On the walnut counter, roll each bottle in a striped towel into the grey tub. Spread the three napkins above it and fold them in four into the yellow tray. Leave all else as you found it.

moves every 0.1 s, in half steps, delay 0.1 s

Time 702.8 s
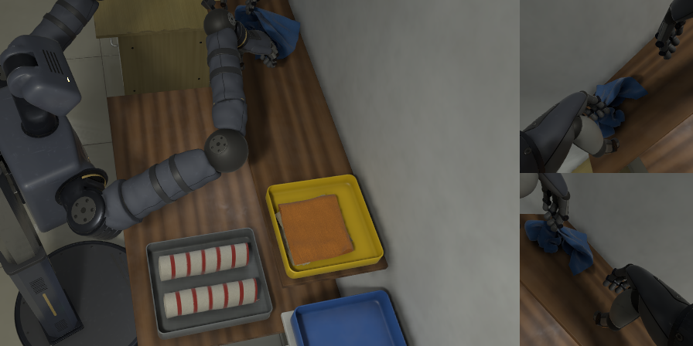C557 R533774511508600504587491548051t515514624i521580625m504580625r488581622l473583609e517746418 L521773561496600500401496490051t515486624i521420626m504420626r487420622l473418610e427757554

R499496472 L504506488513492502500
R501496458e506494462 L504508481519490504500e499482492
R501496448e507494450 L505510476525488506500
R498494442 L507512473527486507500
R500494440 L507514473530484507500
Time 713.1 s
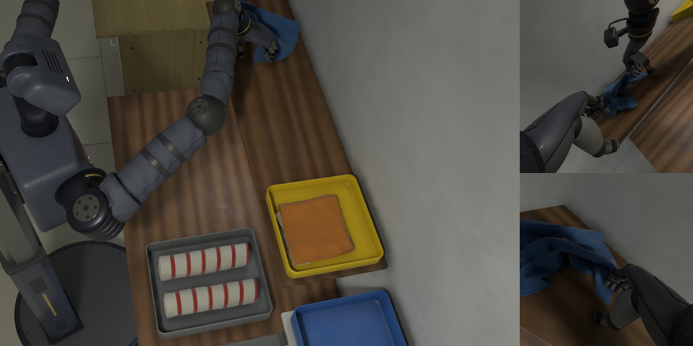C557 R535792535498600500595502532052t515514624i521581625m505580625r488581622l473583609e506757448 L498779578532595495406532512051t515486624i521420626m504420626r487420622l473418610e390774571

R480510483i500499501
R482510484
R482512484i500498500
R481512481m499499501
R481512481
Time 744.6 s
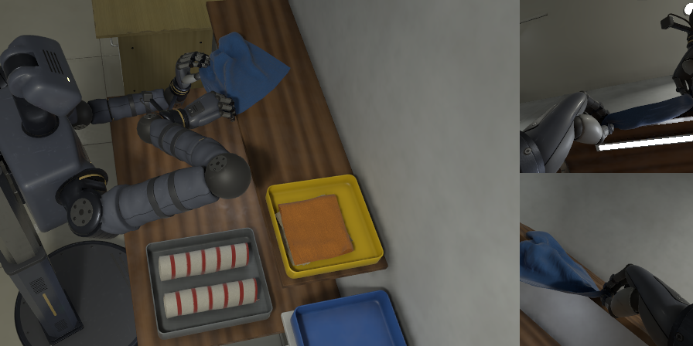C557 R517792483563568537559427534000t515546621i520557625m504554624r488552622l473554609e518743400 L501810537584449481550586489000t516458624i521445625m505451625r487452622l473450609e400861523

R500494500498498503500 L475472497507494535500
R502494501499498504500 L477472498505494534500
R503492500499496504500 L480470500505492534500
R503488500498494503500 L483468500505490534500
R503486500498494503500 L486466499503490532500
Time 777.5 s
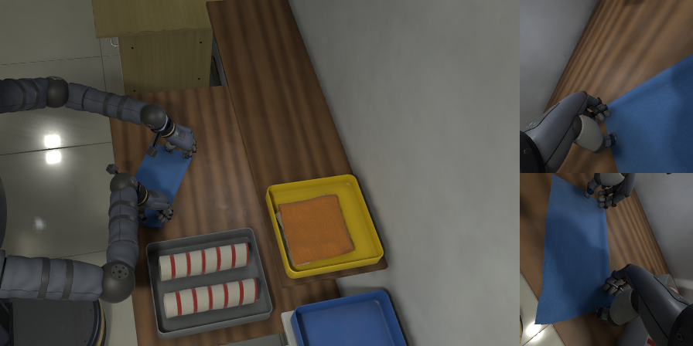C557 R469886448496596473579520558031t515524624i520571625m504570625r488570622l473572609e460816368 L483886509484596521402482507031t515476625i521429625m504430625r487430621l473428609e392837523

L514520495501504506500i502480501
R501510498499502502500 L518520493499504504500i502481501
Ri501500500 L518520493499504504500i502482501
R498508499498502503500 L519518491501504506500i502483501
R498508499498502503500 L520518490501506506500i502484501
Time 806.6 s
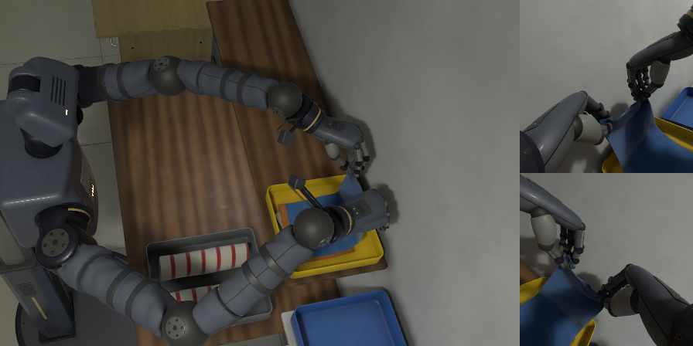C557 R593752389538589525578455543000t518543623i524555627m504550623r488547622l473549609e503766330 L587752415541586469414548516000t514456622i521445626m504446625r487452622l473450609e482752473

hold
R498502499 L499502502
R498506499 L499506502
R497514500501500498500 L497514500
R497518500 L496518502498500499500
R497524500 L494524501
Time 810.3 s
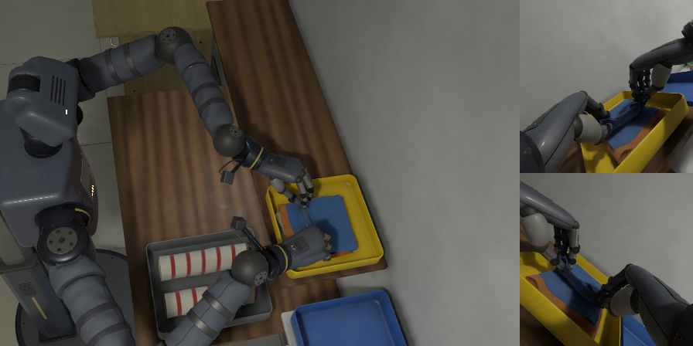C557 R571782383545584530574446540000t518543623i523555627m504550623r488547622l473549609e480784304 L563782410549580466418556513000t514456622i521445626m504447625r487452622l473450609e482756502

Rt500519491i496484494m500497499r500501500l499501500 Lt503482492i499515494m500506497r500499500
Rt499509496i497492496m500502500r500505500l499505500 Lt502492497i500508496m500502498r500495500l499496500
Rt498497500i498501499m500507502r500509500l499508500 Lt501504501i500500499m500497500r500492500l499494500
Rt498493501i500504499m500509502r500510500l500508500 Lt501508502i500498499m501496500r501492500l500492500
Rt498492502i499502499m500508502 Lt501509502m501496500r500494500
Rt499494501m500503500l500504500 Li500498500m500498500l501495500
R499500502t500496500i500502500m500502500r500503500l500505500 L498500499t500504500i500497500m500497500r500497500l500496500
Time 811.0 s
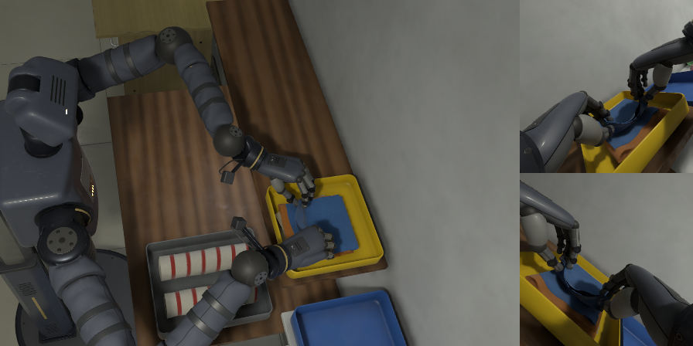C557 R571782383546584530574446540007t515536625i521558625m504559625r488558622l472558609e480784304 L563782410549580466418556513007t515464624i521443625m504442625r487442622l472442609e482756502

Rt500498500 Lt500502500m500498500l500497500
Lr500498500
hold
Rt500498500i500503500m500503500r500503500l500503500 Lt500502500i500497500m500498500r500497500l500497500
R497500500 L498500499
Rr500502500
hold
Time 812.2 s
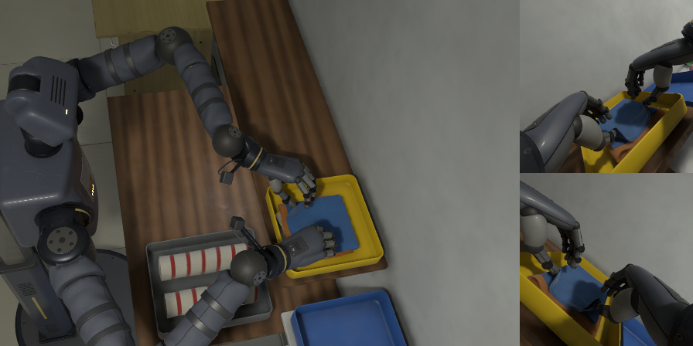C557 R570782383545584530574446540021t515529625i521565625m504565625r488566622l473567609e480784304 L562781409549580466418556513021t515471624i521435625m504435625r488434622l473432609e482756502

R485486497 L484486495
R484484495t500497500i500503500m500503500r500502500l500503500 L482484497t500503500i500497500m500497500r500498500l500497500
R481482496i500502500m500502500r500502500 L481480499502500501500e490478500
R478476493t501497500i500503500m500503500r500503500l500503500 L478476499t500503500i500497500m500497500r500497500l500497500e488474499
R474472491 L476472499504500501500
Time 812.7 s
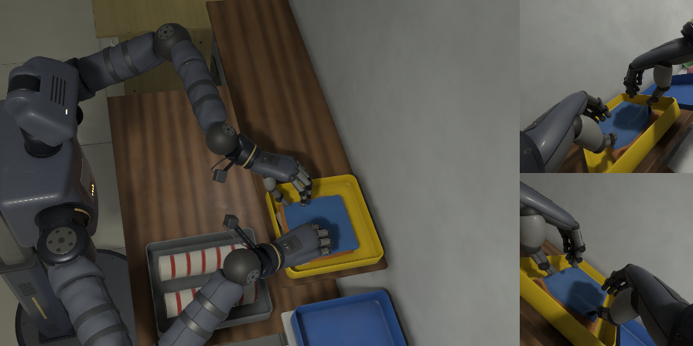C557 R566777382546584530574446540030t515524625i521569626m504570625r488570622l473572609e477783302 L557777408549581467418555513030t515475624i521431625m504430625r487430622l473428609e480752502

R470468490499498502500t500497500i500503500m500503500r500503500l500503500 L473468500504498501500t500503500i500497500m500497500r500497500l500497500
R468466489 L472466501505498504500
R471466489498500503500t500497500i500502500m500502500r500502500l500503500 L473466503t500503500i500497500m500498500r500498500l500498500
R474470491 L478470503503500502500
R482476494i500501500m500501500r500502500 L483478503503500502500t500502500m500499500r500498500
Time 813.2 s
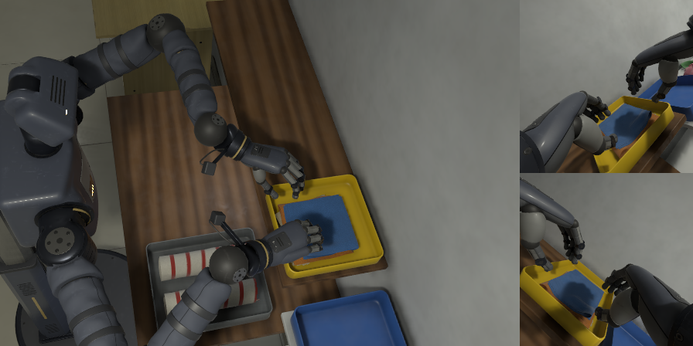C557 R559770379544585529575447541037t515521625i521573626m504573625r488573622l473575609e475782301 L551770409548582470417554514037t515479624i521427625m504427625r487427622l473424609e477746502

R488486496i500501500m500501500 L489484502m500499500r500499500
R492492497 L493492500502500501500
hold
hold
hold
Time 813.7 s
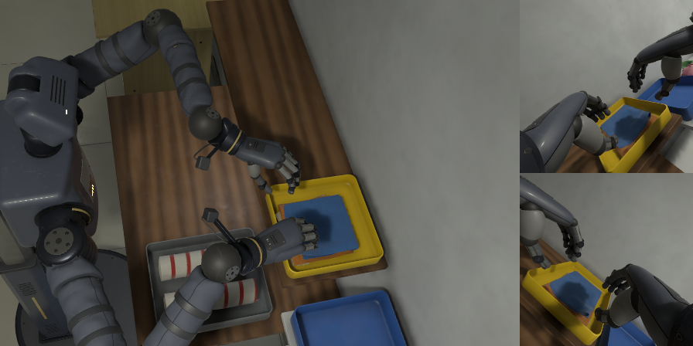C557 R555766378544585529575448541039t515520625i521574626m504574625r488575622l473577609e474781301 L548766409547584471416552515040t515481624i521426625m504426625r487425622l473424609e475744502

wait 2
Rt500499500l500501500 L498498503l499499500
R496498499499500502500t500498500i500502500m500502500r500501500l500502500 L494498505t500502500i500498500m500498500r500498500l499498500
R491496498 L488498509500498500500l500498500e490490507
R488494499t500497500i500503500m500503500r500503500l500503500e492496497 L485496514502498501500t500504500i500496500m500496500r500496500l500496500
R484494495497502500500t500497500i500503500m500503500e489494494 L480494517
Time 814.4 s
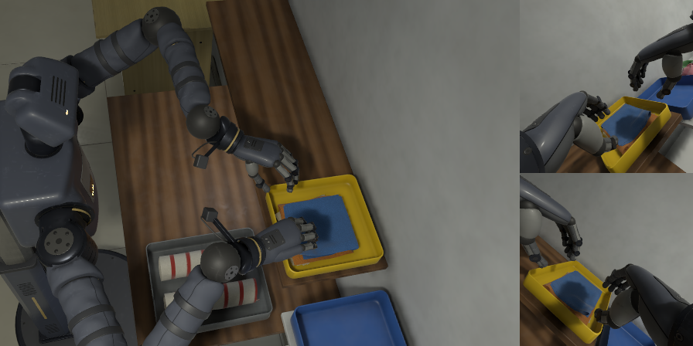C557 R554766378543586528575448541044t515518625i521576626m504576625r487577622l473579609e474781301 L546766411547584472416552515044t515483624i521423625m504423625r487423622l473421609e474742504

R479492495t500497500i500503500m500503500r500503500l500503500 L475496521502498501500t500504500i500496500m500497500r500496500l500496500
R478494496499502502500t500496500i500504500m500503500r500504500l500503500 L469496525502498501500t500503500m500497500r500497500l500497500
R476492495499502502500m500503500l500503500 L468494526504498501500t501504500i500497500m500497500r500497500l500497500
R476490495499502502500t500495500i500504500m500504500r500504500l500504500 L468492526t501504500i500496500m500496500r500496500l500497500
R475490494499502502500 L467494525502498501500l500497500
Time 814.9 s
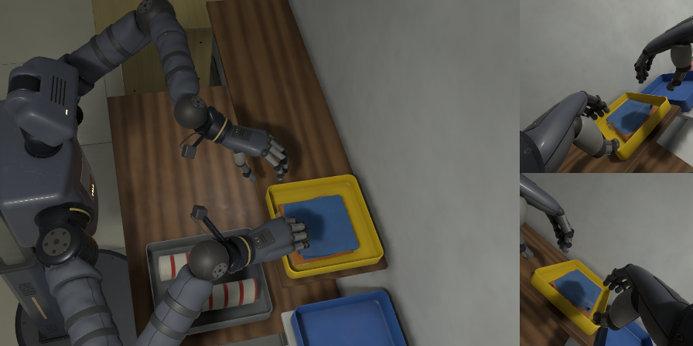C557 R549764377543586526576450541053t515513625i521581626m504581626r487581622l473584609e472780300 L539765416547585475415551515054t515488624i521419625m504419625r487418622l472416609e470740509

R475490494498504503500t500495500i500505500m500505500r500505500 L467494525503498502500t500504500i499496500m500496500r500496500
R476492495i500503500l500503500 L467494528503498502500l500497500
R476492495499502502500t500495500i500505500m500505500r500505500l500503500 L467494528503498502500t500505500i500495500m500495500r500495500l500496499e475486524
R478490493497502500500r500504500l500502500 L468494526t500503500i500497500m500497500r500497500
R475490494497502500500t500495500i500505500m500505500r500505500l500505498 L468494526503498500500t500505500i500495500m500495500r500495500l500496499
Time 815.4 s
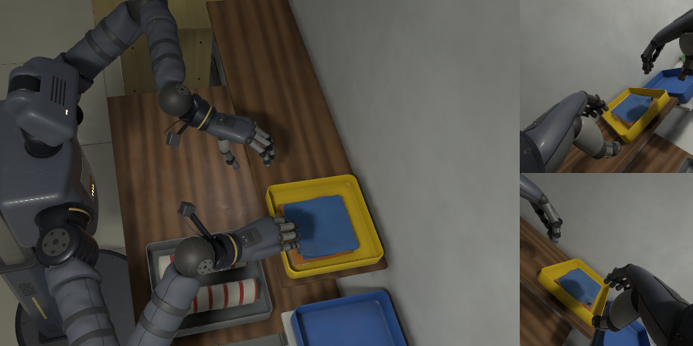C557 R542761375543587523578451539067t515506625i521588626m504588626r487589622l473589609e470780299 L530763424546586477415550514067t515494624i521412625m504412625r487411622l473412609e464737517

R475492494499502502500t500496500i500504500 L468496526504498501500i500497500m500497500r500497500
R476492495498502503500t500495500i500505500m500505500r500505500l499506498 L468494526503498502500t500506500i500495500m500495500r500495500l499493498
R476490495498502503500t500495500i500504500m500504500r500504500l499506498 L467494525503498502500t500503500i500497500m500497500r500497500
R476490495t500495500i500504500m500505500r500505500l499506498 L468494526t500505500i500495500m500495500r500495500l500495498
R476492495499502502500t501495500i500504500m500505500r500504500l500505498 L467494528502498501500
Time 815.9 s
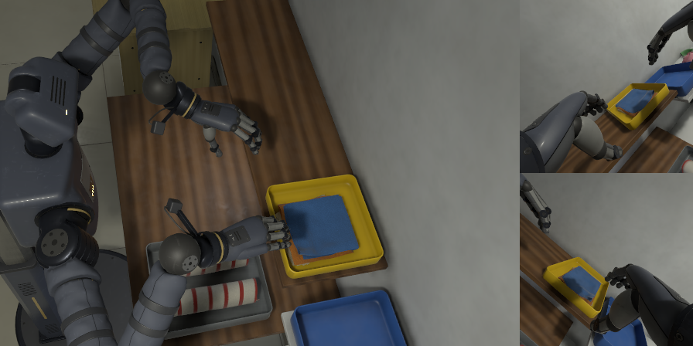C557 R536759373541589521580454539082t514498625i521595626m504595626r487596622l472596607e468780298 L521762431546587480414549514080t515500624i521406625m504406625r487405622l472404607e458736523

R476490495499504502500t501496500i500504500m500505500r500504500l500504498 L467494528503496502500t500506500i500495500m500494500r500495500l500496498e473488520
R475490494t500496500i500505500m500505500r500505500l500504498 L468494526t500504500m500496500e471488519
R476492492498502503500t500496500 L468494526503498502500t500505500i500495500m500495500r500495500l500496498
R478492493t500496499i499504499m500504500r500505499l500504498 L467494525m500496500r500496500
R479492495497502500500 L469494525503498500500t500504499i500496499m500496499r500495500l499495497
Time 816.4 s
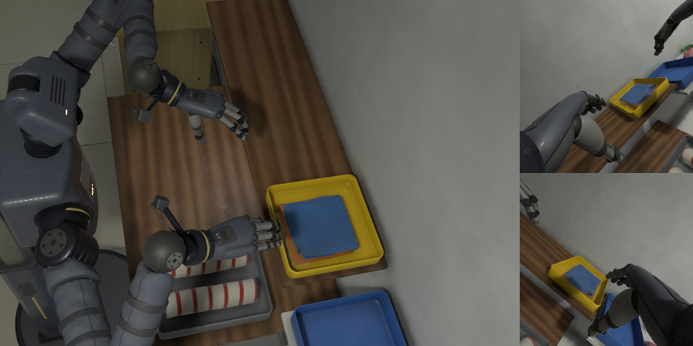C557 R529757371540589519581455537096t515491624i521603625m504602626r487603622l472602604e467779298 L513760438545587483413548513096t515509624i521397625m504398626r487398622l473399604e451734529

R481492496497502500500t500497499i500503499m500504500r500504500l500502499 L473496523502498501500t500503499i500497499m500496500r500496500
R482494497499502502500r500502500 L479496519502498501500
R485494497r500501500l500501499 L482496514502498501500l499496498
Rt500499500 L488498509t500501500m500499500
R496498499499500502500 L494498505502500501500
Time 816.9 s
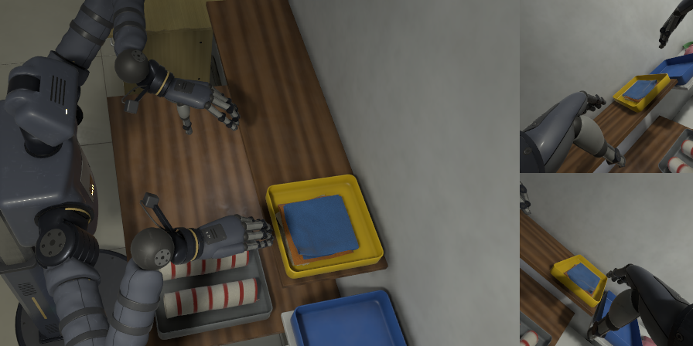C557 R525755370540590518582456537096t515488623i521605624m503606626r487606621l473603603e467779298 L507759443545588485413547512096t515512623i521394624m504394626r487394622l472398603e447734532

hold
R500500500l499503498
R500500500
hold
hold
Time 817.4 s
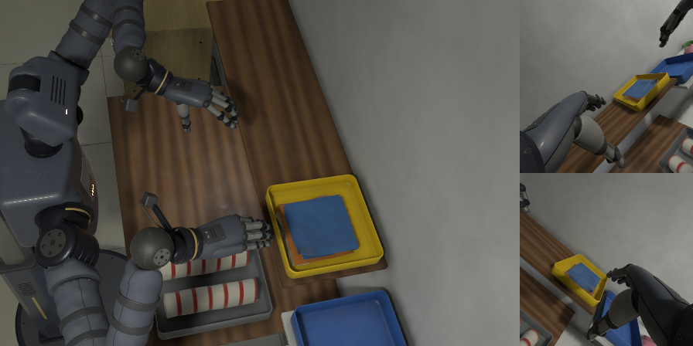C557 R525755370540590517582457537096t515488623i521605624m503606626r487607621l473601604e467779298 L507759443545588486412547512096t515512623i521394624m504394625r487394622l472395602e447734533

hold
hold
hold
hold
hold
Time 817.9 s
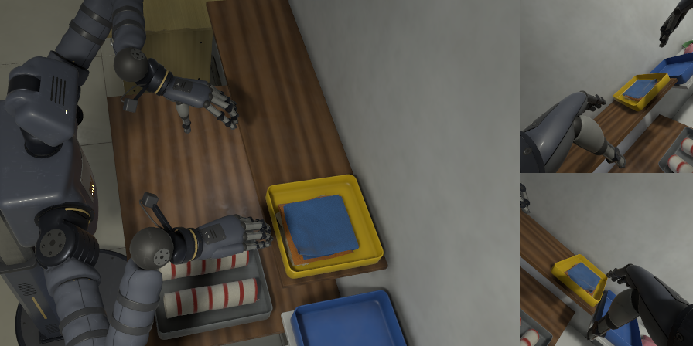C557 R525755370540590517582457537096t515488623i521605624m503606626r487607621l473601604e467779298 L507759443545588486412547512096t515512623i521394624m504394625r487394622l472395602e447734533

done
